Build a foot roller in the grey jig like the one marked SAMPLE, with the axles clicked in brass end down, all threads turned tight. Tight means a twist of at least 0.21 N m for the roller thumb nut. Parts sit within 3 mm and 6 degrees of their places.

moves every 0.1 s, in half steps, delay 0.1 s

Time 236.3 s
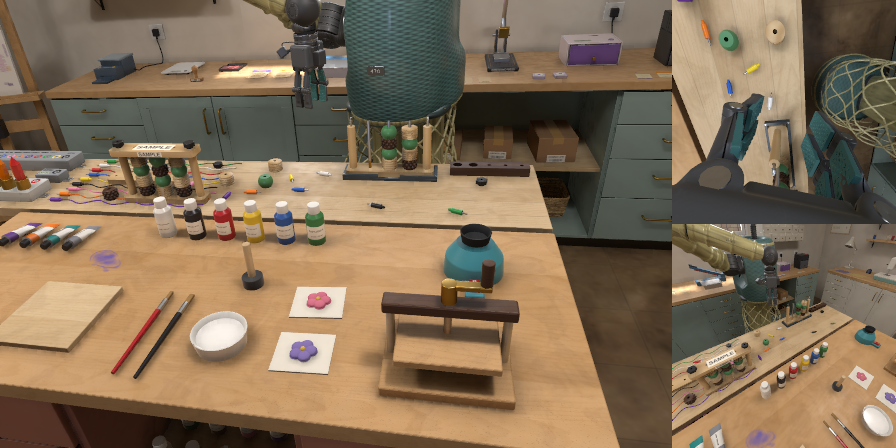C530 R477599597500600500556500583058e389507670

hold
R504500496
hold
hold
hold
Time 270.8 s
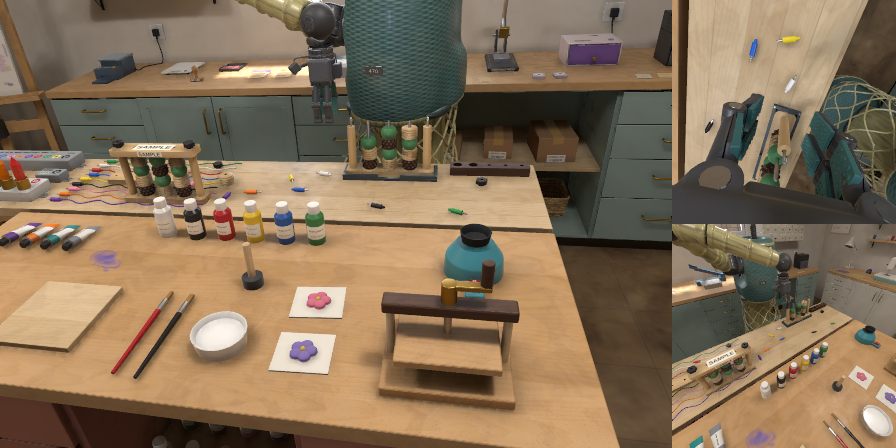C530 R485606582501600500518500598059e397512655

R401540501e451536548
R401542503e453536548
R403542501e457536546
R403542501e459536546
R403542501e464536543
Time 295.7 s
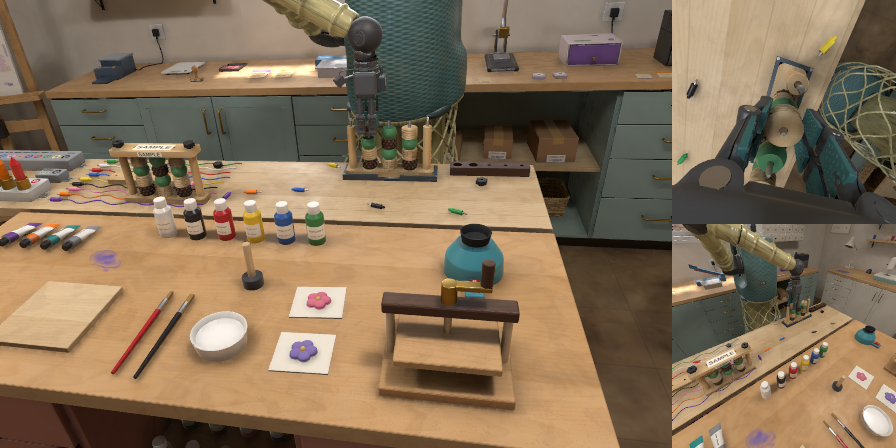C530 R516616582500600500518500598039e421506635

R502502502500500500519
R500500500
hold
hold
hold
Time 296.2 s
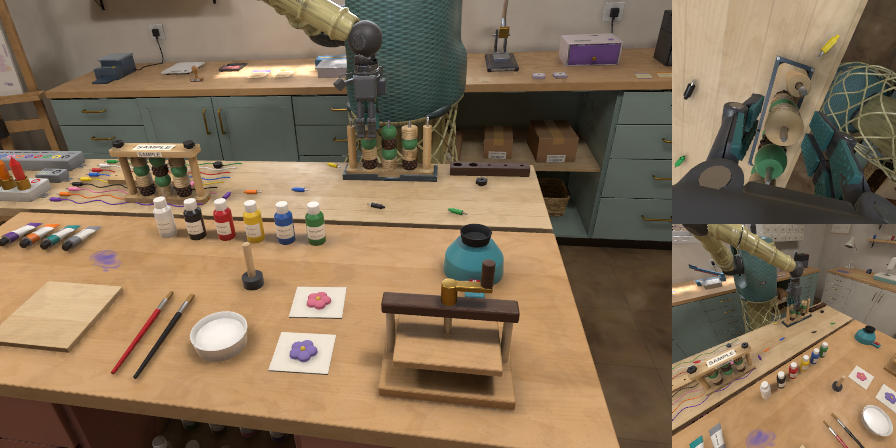C530 R516617582500600500518500598058e421507634

hold
R500486500
R496468500
R478452502
R453450506e459488546
R423468509e438502556
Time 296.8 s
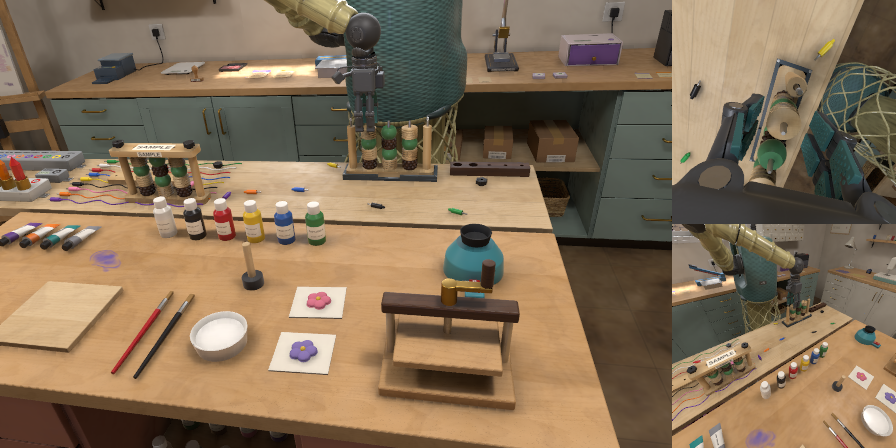C530 R514611582500600500518500598058e420504638

R401490509e428512561
R389500509e425516565
R391504510500502500520e427520567
R391504510e433522568
R389504509e437522570
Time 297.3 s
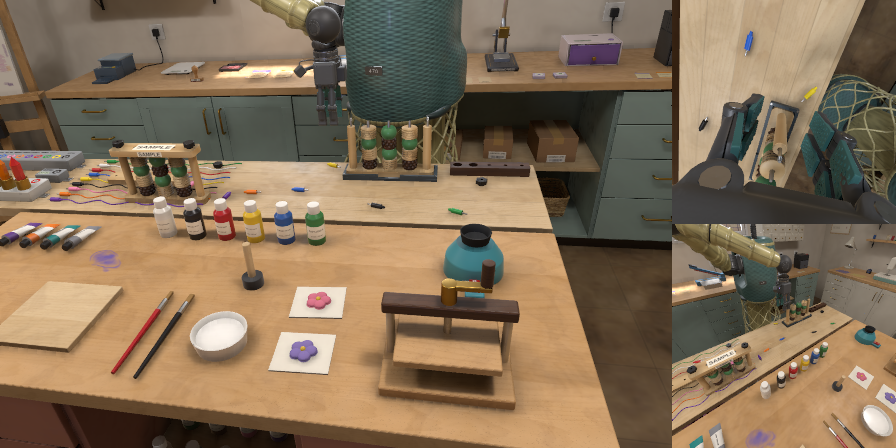C530 R488608584500600500518500598059e400507655

R389504509e441524571
R391502510e447524569
R391502510e451524570
R391502510e455526568
R391504510e457528566
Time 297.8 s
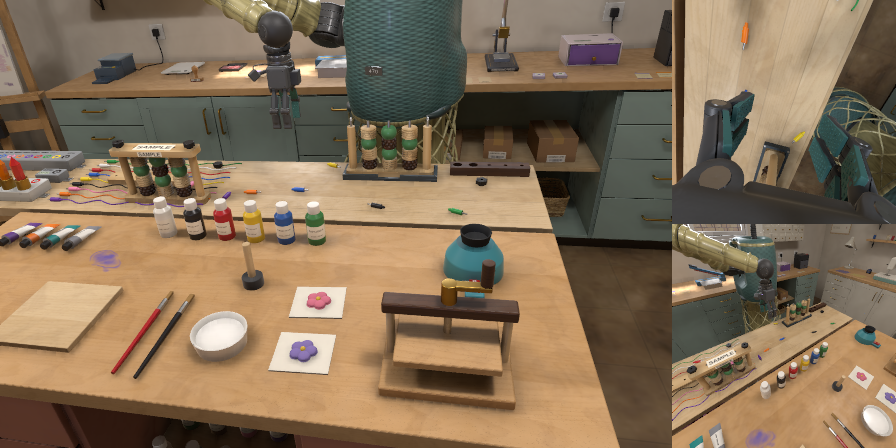C530 R458609586501600500519500598078e384514675

R391504510e462528565
R389504509e468526561
R391502510e470526561
R391502510e473528556
R391504510e477528550
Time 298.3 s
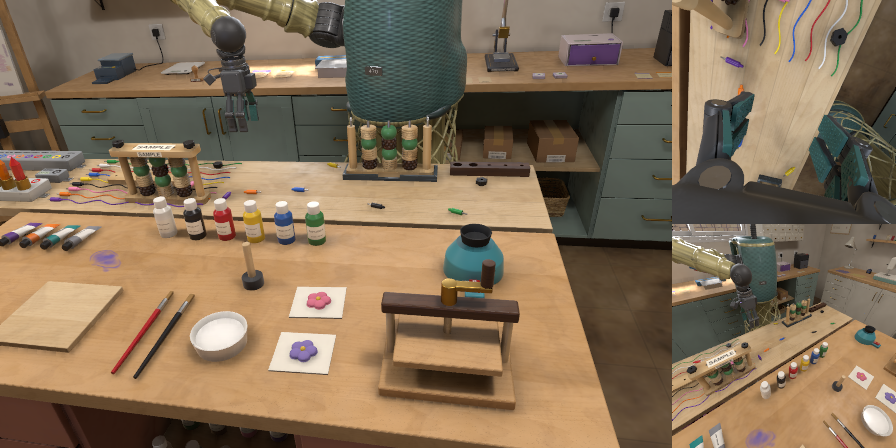C530 R427610589501600500519500598078e374522693

R391504510e481526546
R391504510e484524545
R391502510e484526539
R391502510e487524535
R391504508e489520529
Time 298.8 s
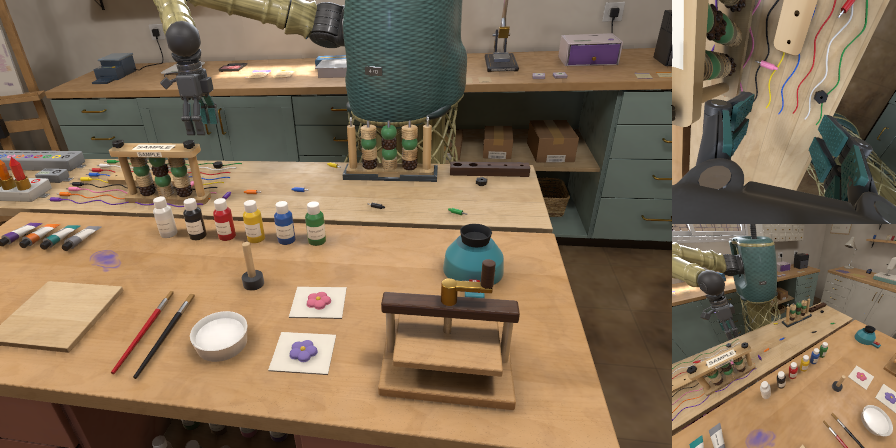C530 R397611592501600500519500598078e368530706

R391504508e492518525
R393502510e492518519
R393502510e493518515
R393504508e495514512
R397512508e494520503
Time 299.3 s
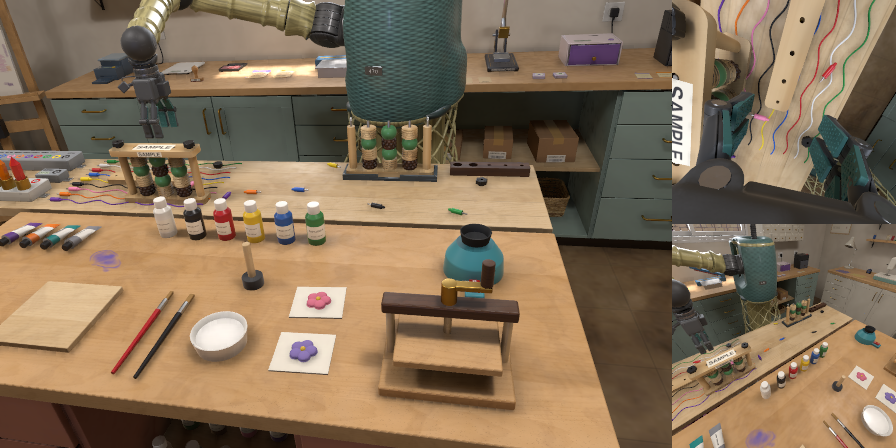C530 R367612594501600500519500598078e365535713

R419536506
R447564503
R476580500
R496580498
R504560498e495524489
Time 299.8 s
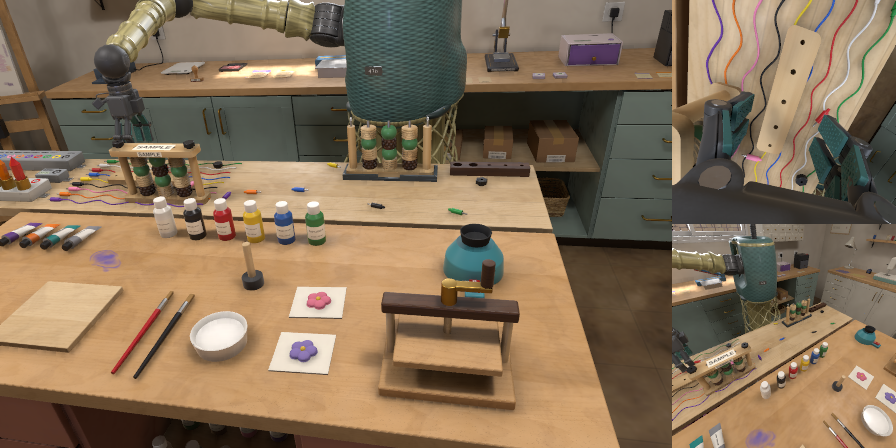C530 R348625596501600500519500598078e364541712

R502536500
R502520500
R502508498
R504502498
R502500500
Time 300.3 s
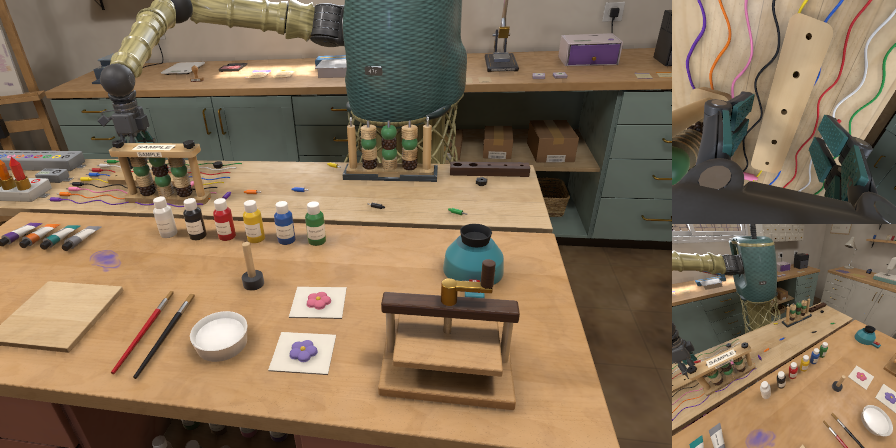C530 R348635596500600500519500598078e363545711

hold
hold
R502512500
R502526500
R502544500
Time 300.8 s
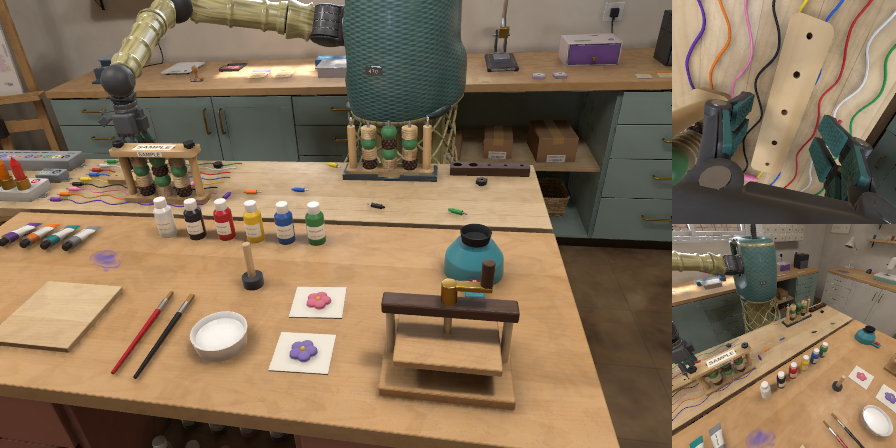C530 R348635596500600500519500598078e363545711

R502556500
R502550502
R502534500e497518492
R502514500
hold
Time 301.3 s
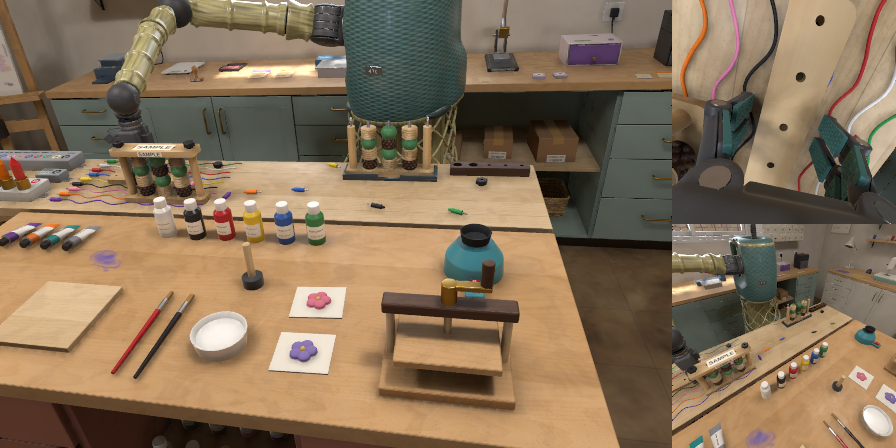C530 R349648596500600500519500598078e362549708

hold
R502498500500500500460
R500500500500500500460
R500500500500500500460
R502498500500500500460
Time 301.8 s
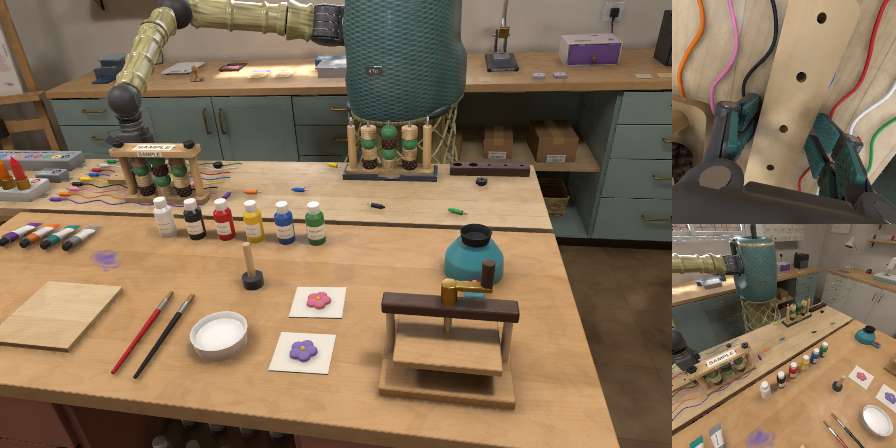C530 R349648596500600500519500598067e362550708

R502498500500500500490
R502498500500500500490
R502498500500500500490
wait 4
R502484498
R506466499
R522440498
R543424496
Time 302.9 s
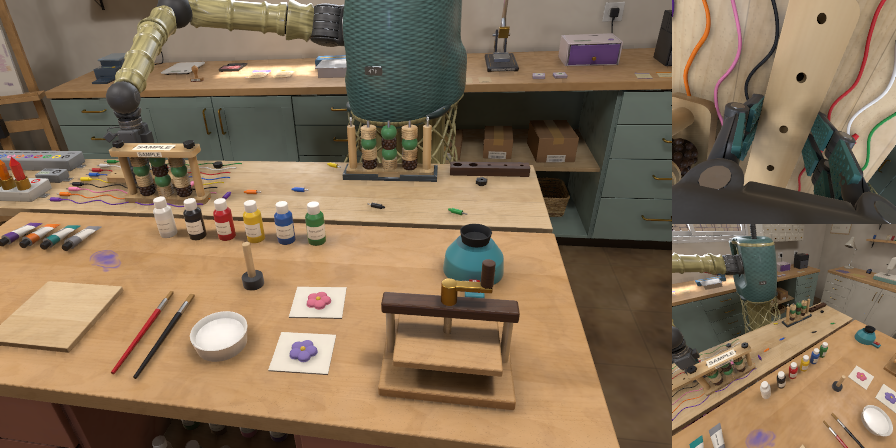C530 R349646596500600500519500598056e363548709

R573432493e505474507
R595450491502500500500e506476499
R603462490e507476491
R606464488e507476485
R608466488e508478483
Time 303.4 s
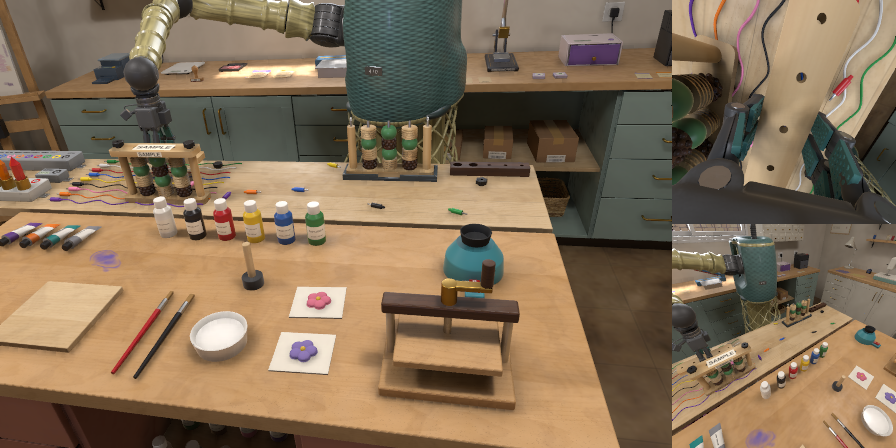C530 R368630594499600500519500598056e364541710

R610466488
R608468488
R608466488
R608468488e515472465
R608466488e516474463
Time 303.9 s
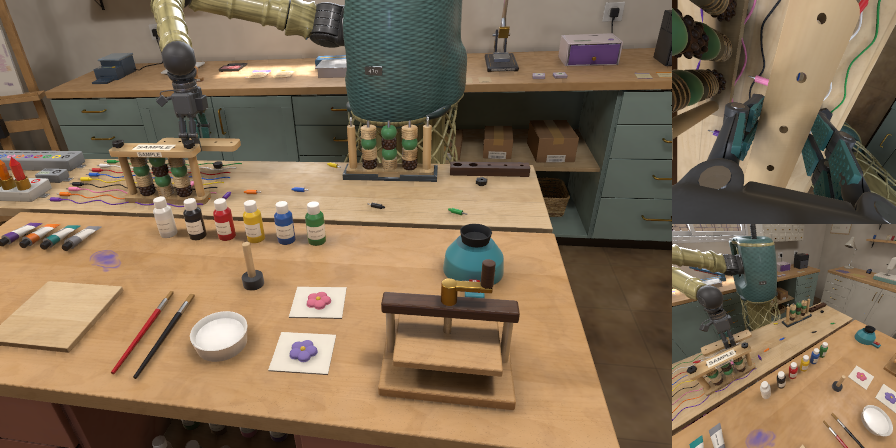C530 R394622592499600500519500598056e367532703

R608468488e518472460
R608466488e522466456
R608466488e527464452
R608468488e529462451
R608468488e533464447
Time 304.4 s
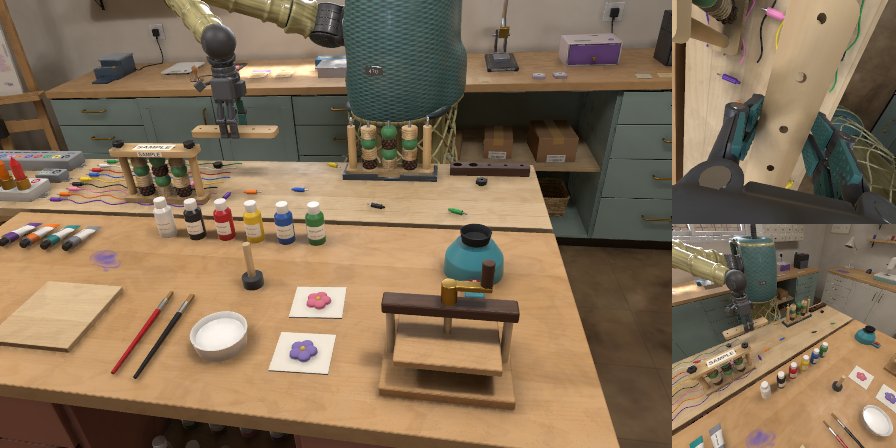C530 R426613589500600500519500598056e373524692

R607470490e535464445
R607472490e537464445
R608474488e542466440
R610478488e546468438
R610480488e550468437
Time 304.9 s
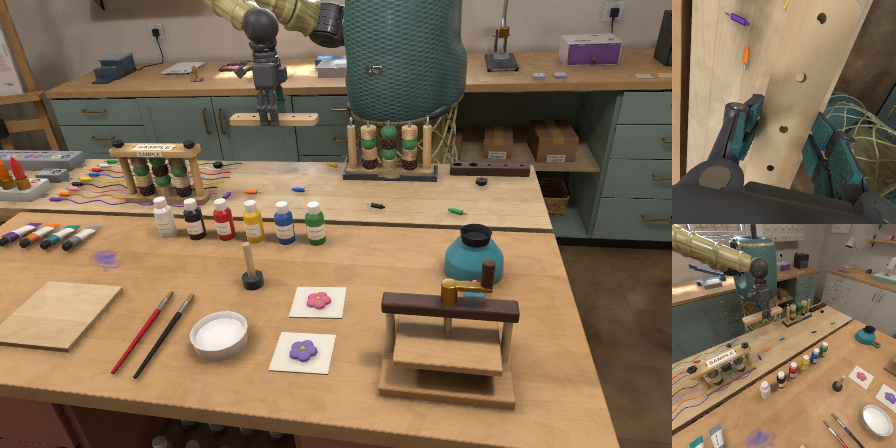C530 R451606586500600500519500598056e384514677

R610482488e554470437
R610484488e556472435
R610488488e560474435
R610492488e565476434
R612496489e569480434
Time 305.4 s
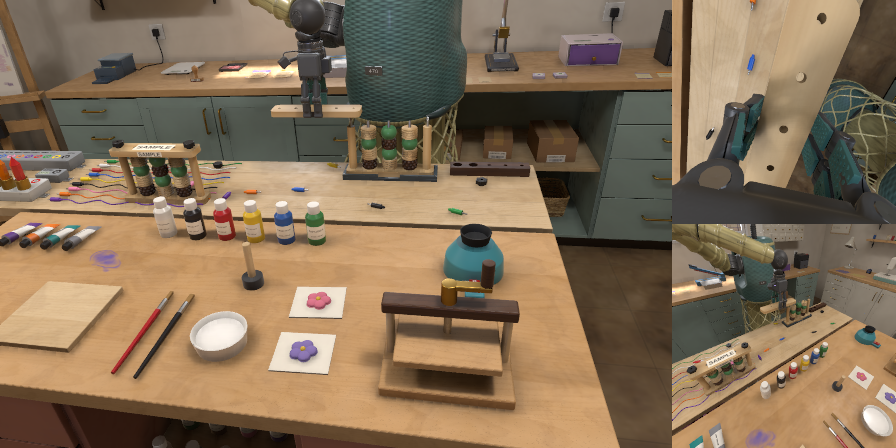C530 R481601584499600500519500598056e399505659

R612496489e572482437
R612498489e574486437
R608498488e576488441
R599500489e571490447
R587502492e565494454
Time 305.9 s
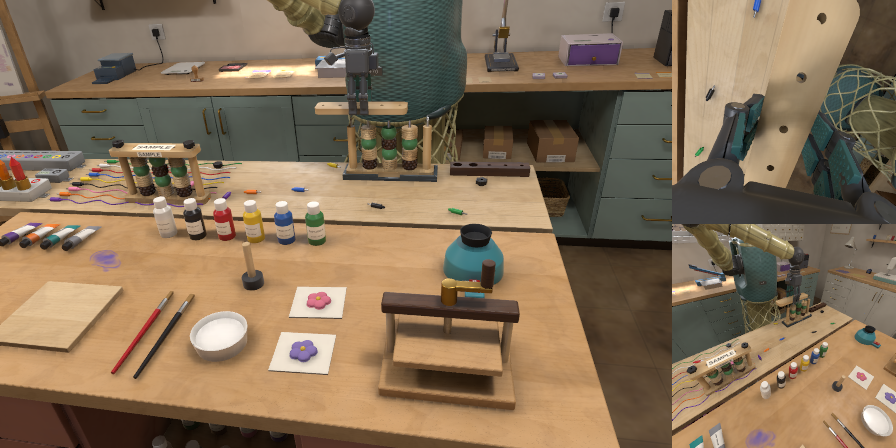C530 R514600580500600501519500598056e420500641

R563506494e547498466
R539508496e528502479
R518508498e513504489
R506506501
R502504500
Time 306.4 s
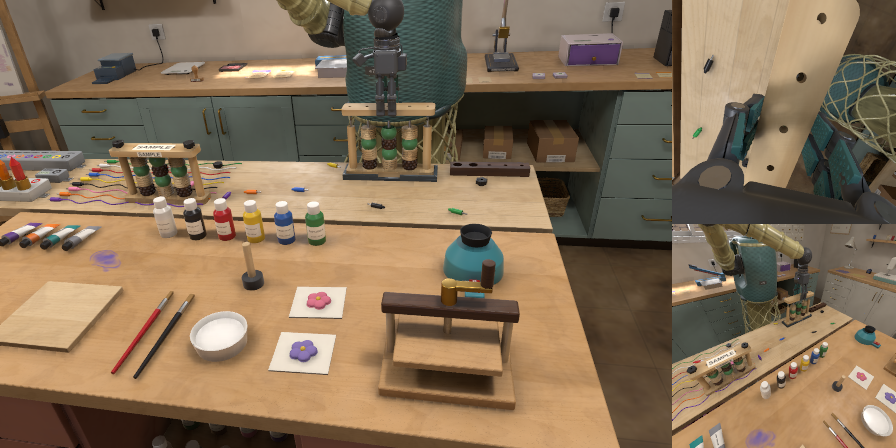C530 R529602579500600500519500598056e432500633

hold
hold
hold
R500502502
R500504502
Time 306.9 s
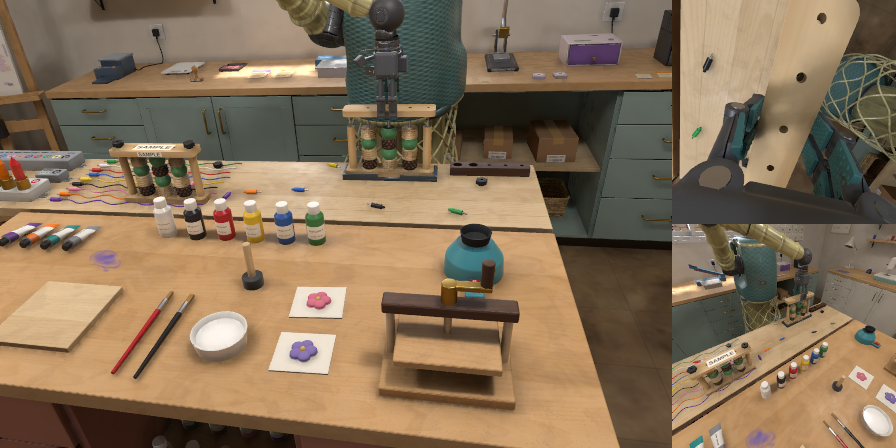C530 R529603579500600500519500598056e432500633

R500508500
R500508500
R500510500
R500508500
R500508500
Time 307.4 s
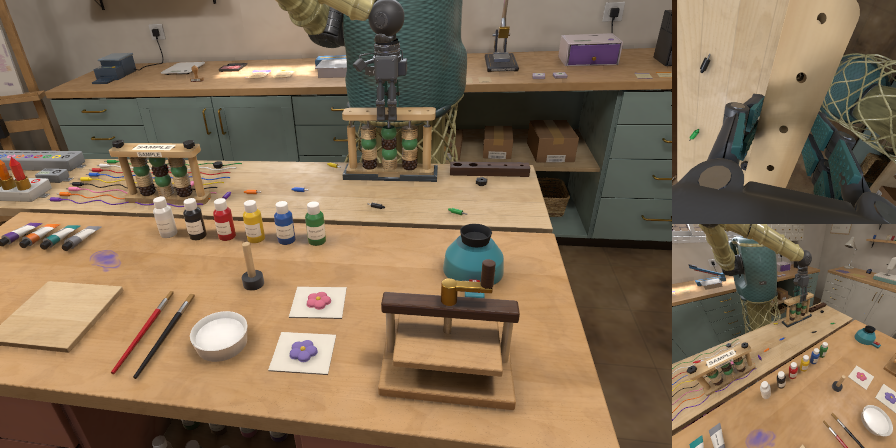C530 R529606579500600500519500598056e432501632

R500510500
R500510502
R500508502
R500508500
R500510500
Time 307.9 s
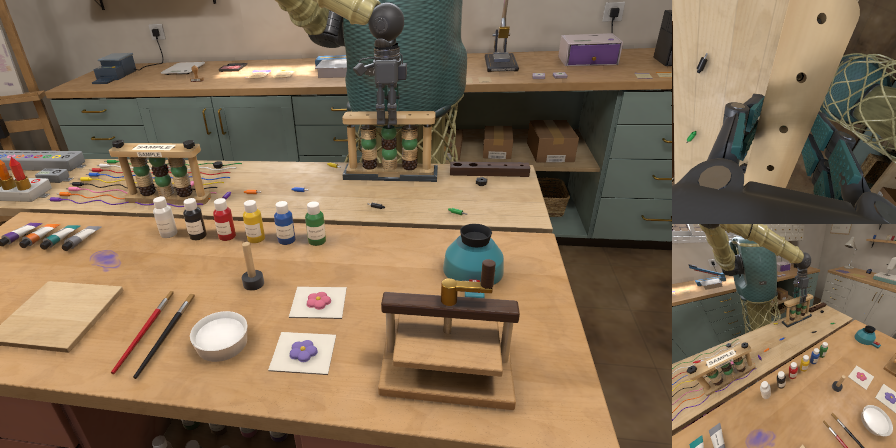C530 R529608579500600500519500598056e433501631

R500510500e499508494
R500510500e496508496
R500508500e498506496
R502508500
R502508500
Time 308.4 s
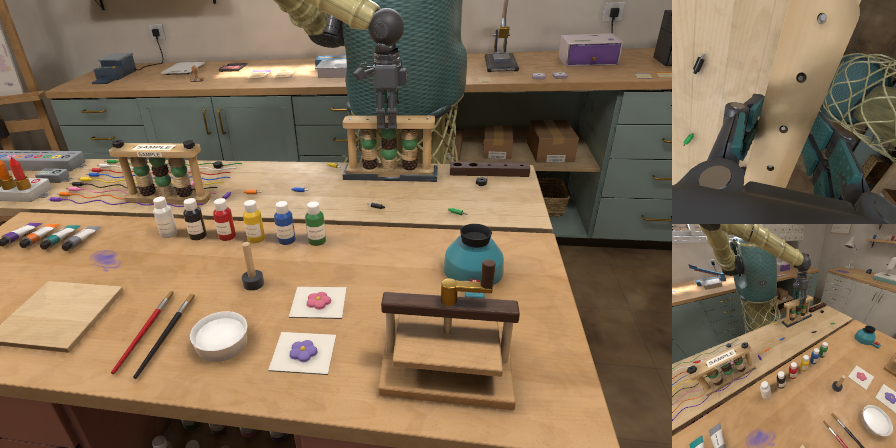C530 R529611579500600500519500598056e432503630

R500510500
R500498500
hold
hold
hold
